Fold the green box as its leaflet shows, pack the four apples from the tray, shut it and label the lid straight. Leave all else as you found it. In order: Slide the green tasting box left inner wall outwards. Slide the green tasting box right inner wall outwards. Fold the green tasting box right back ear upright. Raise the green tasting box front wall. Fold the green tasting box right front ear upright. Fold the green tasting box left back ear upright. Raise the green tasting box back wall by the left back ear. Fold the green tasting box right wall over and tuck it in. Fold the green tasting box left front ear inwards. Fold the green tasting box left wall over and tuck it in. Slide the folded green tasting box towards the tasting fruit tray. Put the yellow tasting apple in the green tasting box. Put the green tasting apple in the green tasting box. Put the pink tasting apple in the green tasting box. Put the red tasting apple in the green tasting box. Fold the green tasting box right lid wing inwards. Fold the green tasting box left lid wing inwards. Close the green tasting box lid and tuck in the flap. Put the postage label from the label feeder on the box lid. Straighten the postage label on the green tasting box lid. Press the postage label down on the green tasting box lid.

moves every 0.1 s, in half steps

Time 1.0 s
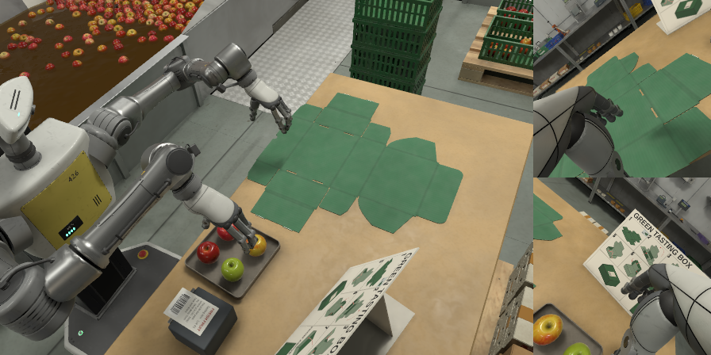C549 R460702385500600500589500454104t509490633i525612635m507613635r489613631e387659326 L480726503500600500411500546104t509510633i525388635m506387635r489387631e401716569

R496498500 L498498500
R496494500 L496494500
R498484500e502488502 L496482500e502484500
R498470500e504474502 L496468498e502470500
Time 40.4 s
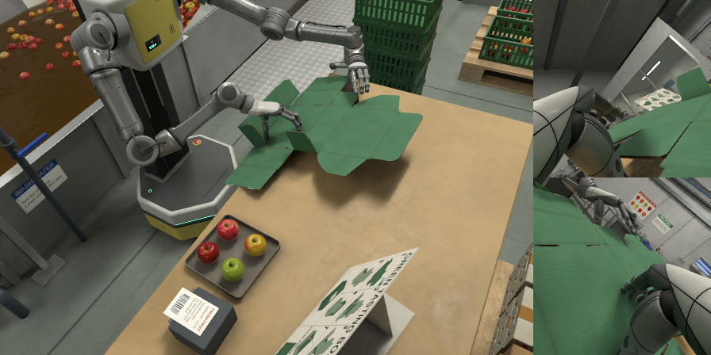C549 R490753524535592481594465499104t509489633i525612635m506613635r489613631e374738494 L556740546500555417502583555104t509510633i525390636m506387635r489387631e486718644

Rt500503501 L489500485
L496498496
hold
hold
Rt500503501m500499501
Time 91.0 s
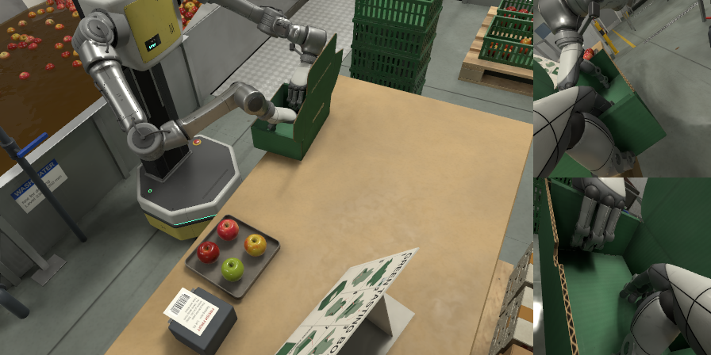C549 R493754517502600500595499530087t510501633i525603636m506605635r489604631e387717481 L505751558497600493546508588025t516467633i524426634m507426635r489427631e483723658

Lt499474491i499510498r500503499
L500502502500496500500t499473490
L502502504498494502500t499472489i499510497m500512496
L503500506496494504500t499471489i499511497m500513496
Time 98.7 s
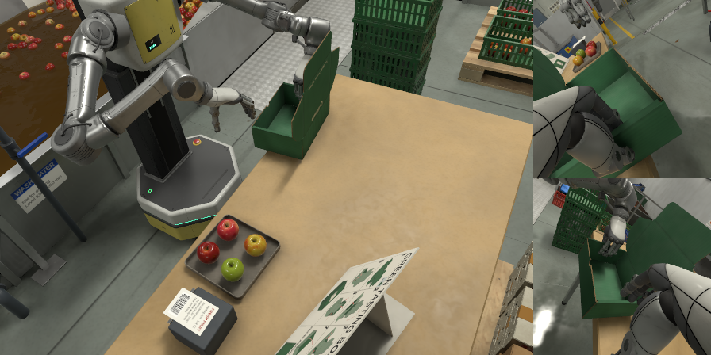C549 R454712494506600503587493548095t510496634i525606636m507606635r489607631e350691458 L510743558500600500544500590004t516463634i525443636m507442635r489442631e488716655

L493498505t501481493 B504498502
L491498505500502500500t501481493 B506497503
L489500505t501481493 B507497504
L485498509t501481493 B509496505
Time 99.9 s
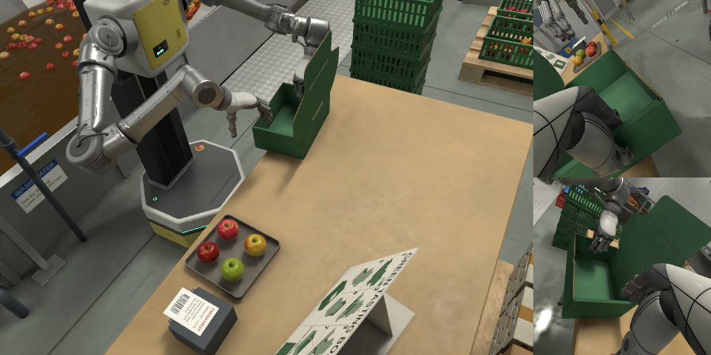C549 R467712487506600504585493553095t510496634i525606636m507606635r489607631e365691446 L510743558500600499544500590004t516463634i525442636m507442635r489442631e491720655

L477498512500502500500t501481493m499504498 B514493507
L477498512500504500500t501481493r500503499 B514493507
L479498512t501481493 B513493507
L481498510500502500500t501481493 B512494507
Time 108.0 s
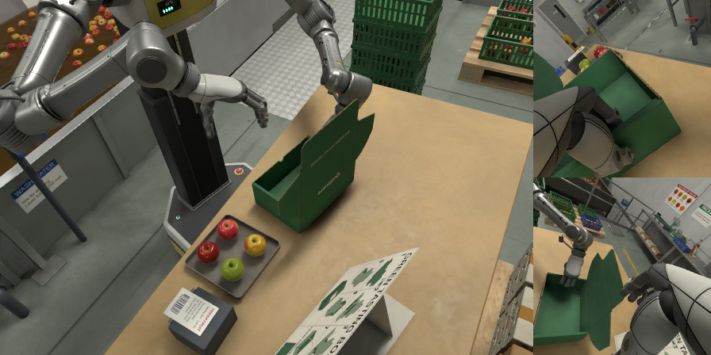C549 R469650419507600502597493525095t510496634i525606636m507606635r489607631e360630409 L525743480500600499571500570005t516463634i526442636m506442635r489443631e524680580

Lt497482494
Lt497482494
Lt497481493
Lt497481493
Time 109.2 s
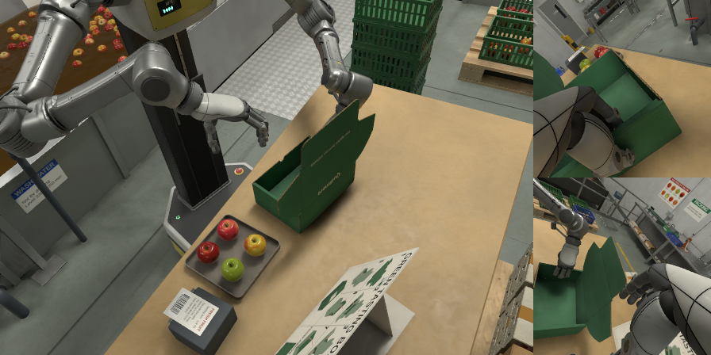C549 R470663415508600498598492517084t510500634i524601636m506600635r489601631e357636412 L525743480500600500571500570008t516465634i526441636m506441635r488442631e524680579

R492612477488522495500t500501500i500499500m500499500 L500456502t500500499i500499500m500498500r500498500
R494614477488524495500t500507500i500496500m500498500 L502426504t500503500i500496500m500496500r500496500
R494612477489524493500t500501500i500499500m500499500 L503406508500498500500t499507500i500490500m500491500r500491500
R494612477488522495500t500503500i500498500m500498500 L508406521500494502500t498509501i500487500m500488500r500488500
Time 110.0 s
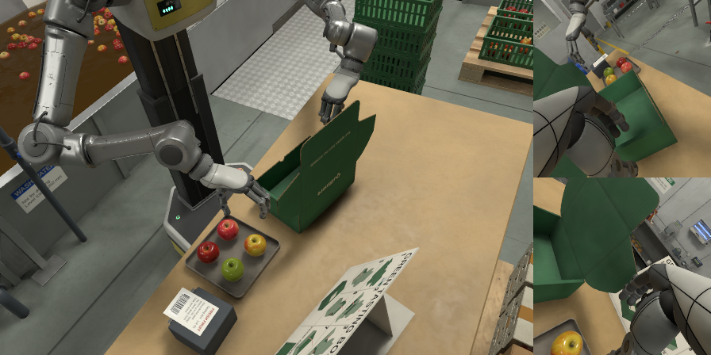C549 R468710405512597480598485487079t511504634i524598636m506599635r489599631e351668432 L531713495499600496559504581044t513481634i525420636m506420635r488420631e531673597

R497614514490518495500 L535442588498474504500t500500501e497478590
R496612520492514497500 L536444582498474504500t500498500e493478586
R497590514 L528456565498480504500
R497564506496502500500 L518470544498486504500
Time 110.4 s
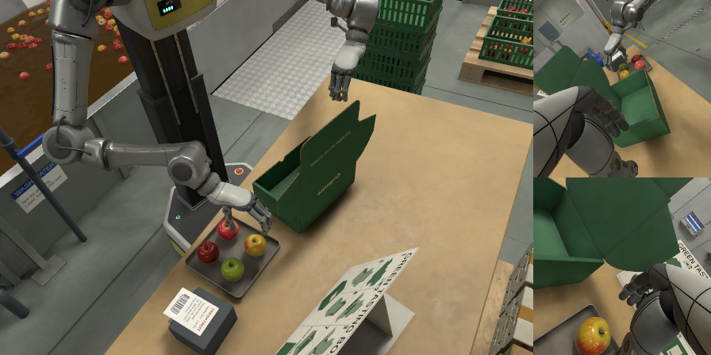C549 R467730408512596475597483480079t511504634i524598636m506599635r489599631e353682447 L538702510498600494545507589043t514479634i525419636m506420635r488419631e530668615

R498534500 L510484521
L501494508
hold
hold
hold
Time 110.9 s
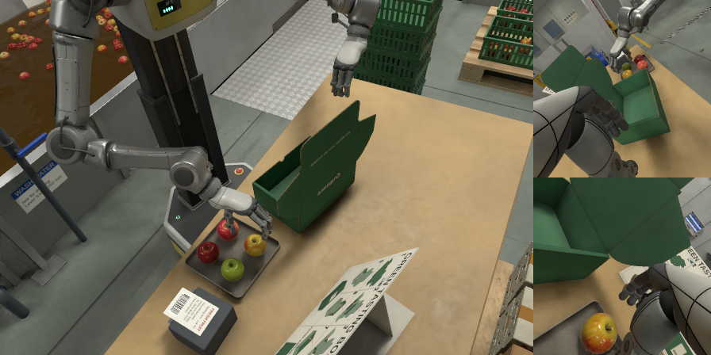C549 R467734407512596474597483480079t511504634i524598636m506599635r489599631e353684449 L538701511497600493544507590043t514479634i525419636m506420635r488419631e529667618

hold
R500496500
hold
hold
R500504500t500499500
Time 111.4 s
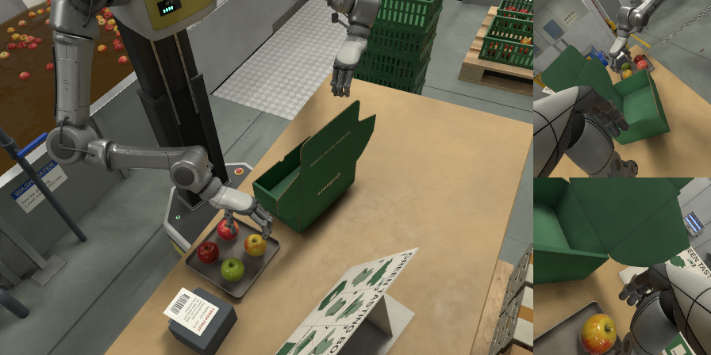C549 R468733407512596474597483480079t511504634i524598636m506599635r489599631e353684449 L538701511497600494544507590043t514479634i525419636m506420635r488419631e529667618

R506534499t500502500i500497500m500496500r500496500
R514564497t501506500i500493500m500493500r500493500
R513572491t501509500i500490500m500490500r500490500
R509562489t502510500i500490500m500489500r500489500
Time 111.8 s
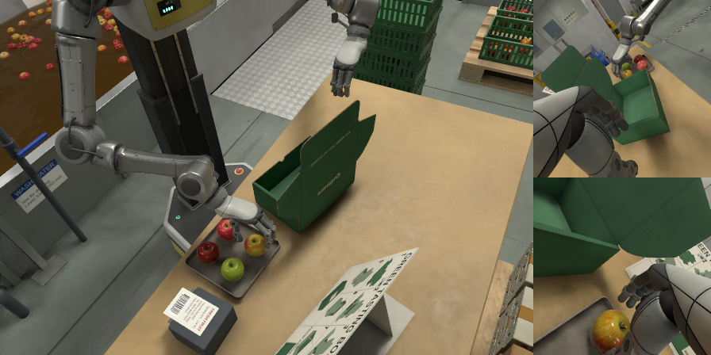C549 R470744406512596475597483480067t512509634i524592636m506592635r489592631e358687452 L538701511497600494544507590043t514479634i525419636m506420635r488419631e529667618

R503536492t502510500i500490500m500489500r500489500
Rt499496500i500490500m500489500r500490500
Rt500501500i500500499m500500499r500497500
Rt500510499i500500499m500501499
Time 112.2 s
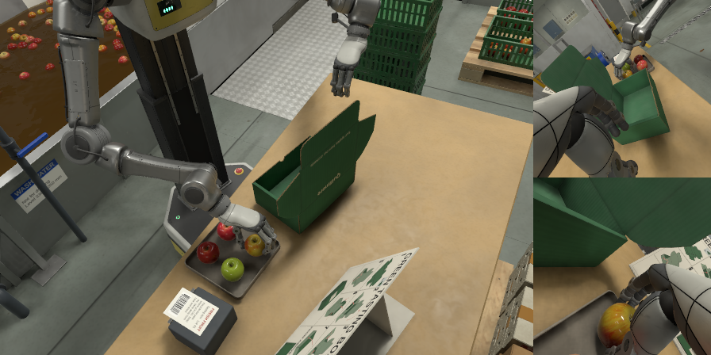C549 R471749405512596474597483480057t512510634i525582635m506583636r489580631e360688453 L538701511497600493544507590043t514479634i525419636m506420635r488419631e529667618

Rt501519498i500499499m500501499
Rt501515499i500496500m500497500
Rt501514498i499490499m500492499r500499500
Rt500513498i499489499m500491499r500497500
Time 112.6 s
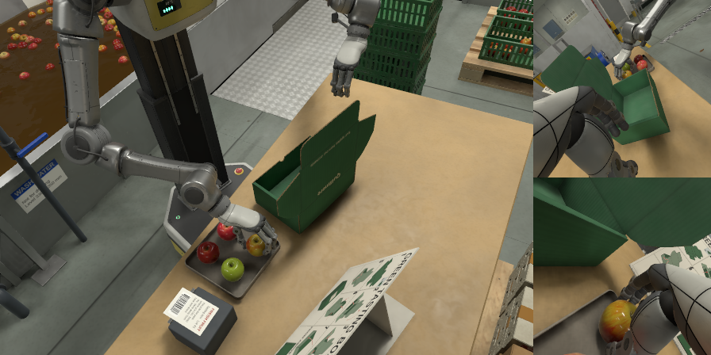C549 R471749405512596474597483480054t513516634i525586635m506587635r489582631e360688453 L538701511497600494544507590043t514479634i525419636m506420635r488419631e529667618

Rt500513498
Rt501514498i499491499
R498494502t501515498m500494499
R498472502t501515498
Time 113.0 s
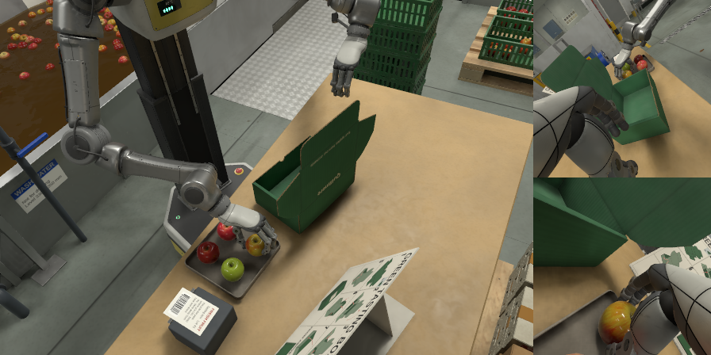C549 R471749405512596474597483480054t513515634i525584635m506585635r489579631e360688453 L538701511497600494544507590043t514479634i525419636m506420635r488419631e529667618

R498446502t501515498
R498418504t501515498
R495400510500496500500t500515498
R491402529500490500500t500515498
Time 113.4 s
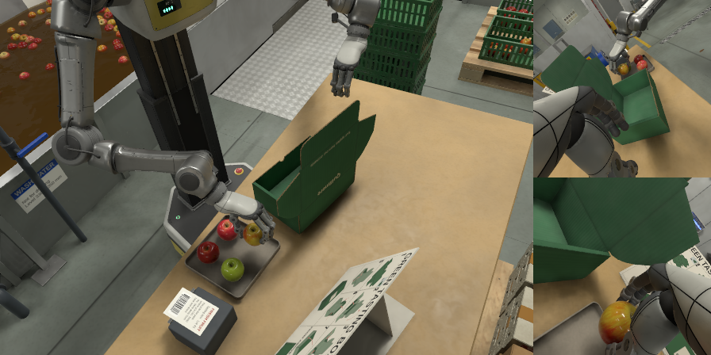C549 R470734406512596474597483481054t513515634i525584635m506585635r489579631e356684448 L538701511497600494544507590043t514479634i525419636m506420635r488419631e529667618

R487414551500482500500t500515498
R489432569500474500500t500515498
R500446576502468500500t500515498
R526470567502466500500t500515498
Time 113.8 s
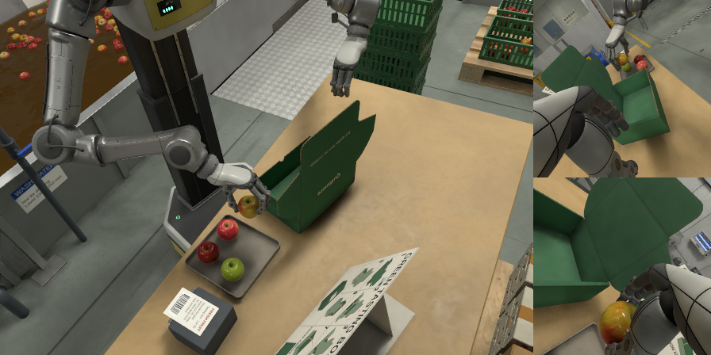C549 R469719419516596476598483497054t513515634i525584635m506585635r489579631e350677442 L538701511497600494544507590043t514479634i525419636m506420635r488419631e529667618

R553492553502464500500t500515498
R578510540502462500500t500515498
R593518533500460500500t500515498
R595520536500462500500t500515498
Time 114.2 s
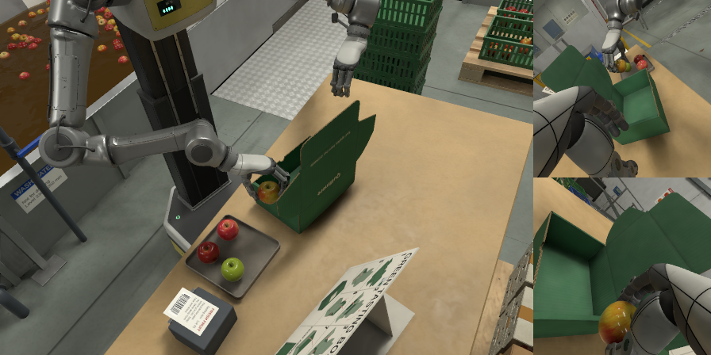C549 R484720428521596482596483524054t513515634i525584635m506585635r489579631e362672433 L538701511497600494544507590043t514479634i525419636m506420635r488419631e529667618

R590516547502464498500t500515498 L498498502
R585508559502466498500t500515498
R579504570500468498500t500515498
R572500580500472500500t500515498
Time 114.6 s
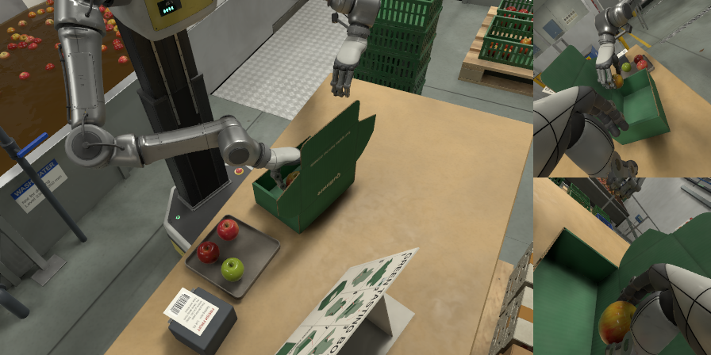C549 R502723440525596488587483546054t513515634i525584635m506585635r489579631e382668428 L538701511497600494544507590043t514479634i525419636m506420635r488419631e529667618

R568498585500474500500t500515498
R561506578500476498500t500515498
R552524565500480498500t500515498
R538552540500486500500t500515498
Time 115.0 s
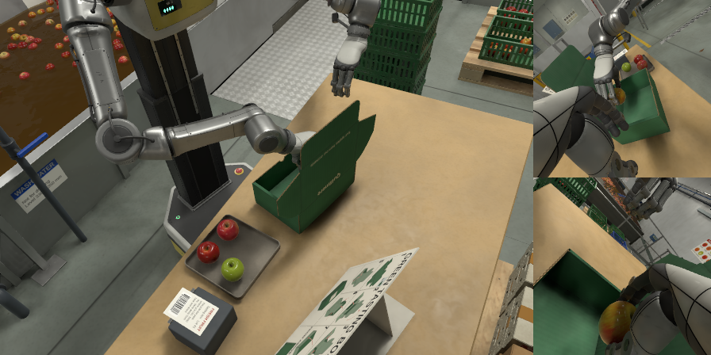C549 R516725456527596492578483560054t513515634i525584635m506585635r489579631e398668430 L539701511497600494544507590043t514479634i525419636m506420635r488419631e529667618

R524574518500492500500t500515498
R512586501t500515498
R505584494t500515498
R500568496t500515498
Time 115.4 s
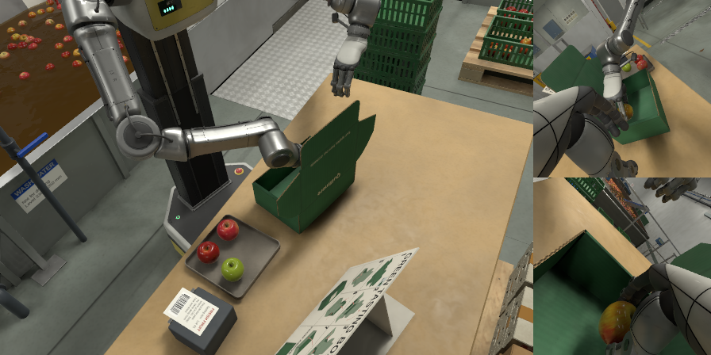C549 R520743458527596493576483563054t513515634i525584635m506585635r489579631e406671436 L539701511497600494544507590043t514479634i525419636m506420635r488419631e529667618

R498546498t500515498
R496522500t500515498
Rt500515498
Rt500515498
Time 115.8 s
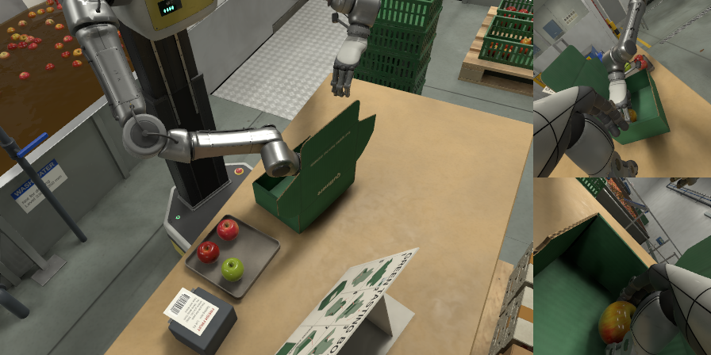C549 R520749458527596493576483563054t513515634i525584635m506585635r489579631e408672438 L539701511497600493544507590043t514479634i525419636m506420635r488419631e529667618

Rt500515498
Rt500515498
Rt500515498
Rt500508500i500496500m500497500
Rt500499500i500499500m500499500
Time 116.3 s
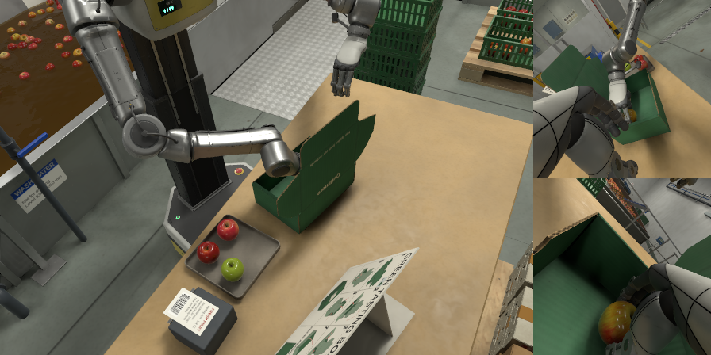C549 R520749458527596493576483563055t513514634i525584635m506586636r489579631e408672438 L539701511497600493544507590043t514479634i525419636m506420635r488419631e529667618

R496494500i500501500m500501500r500501500
R496492500
R498478502t500501500i500501500m500501500r500502500
R498454504t500499500i500501500m500501500r500502500
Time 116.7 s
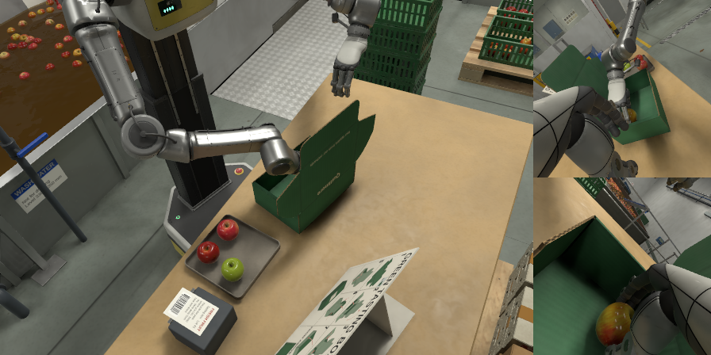C549 R520746458527596493576483563058t512513634i525586635m506587636r489580631e407672437 L539701511497600493544507590043t514479634i525419636m506420635r488419631e529667618

R493428505t499496500i500505500m500505500r500506500
R485406507t499493500i500509500m500508500r500512500
R474402503500502500500t499491500i500511500m500510500r500516500
R454416495500506500500t499494500r500513500
